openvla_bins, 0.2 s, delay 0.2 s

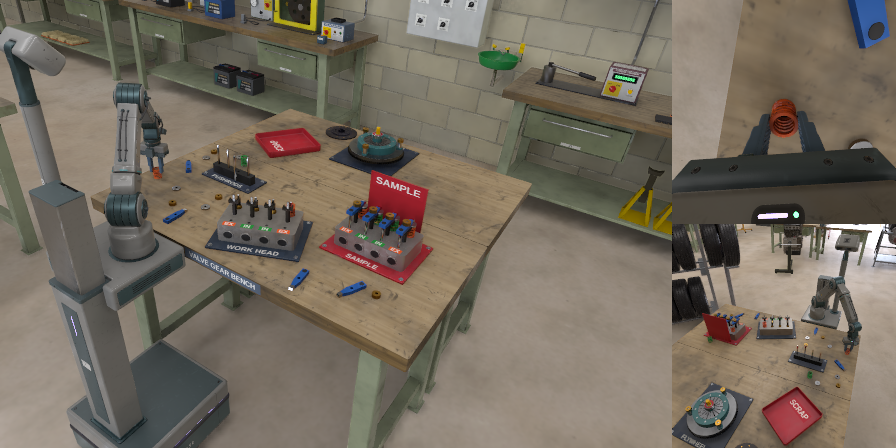R -778 -237 2172, -6 84 54, 99 13 -9, 33. Base. Camera 2050, 6 -83 -55

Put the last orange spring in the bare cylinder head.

141 118 109 128 128 128 53 128 128 128
